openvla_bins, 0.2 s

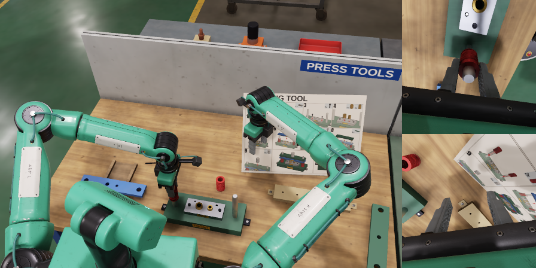R 198 39 1430, 6 69 72, 66 -57 49, 56. L -94 182 1367, 5 69 72, -21 71 -67, 29. Base. Camera 1231, -6 -69 -72

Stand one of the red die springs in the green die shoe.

128 128 128 128 128 128 130 129 138 139 128 128 128 0 128 128 128
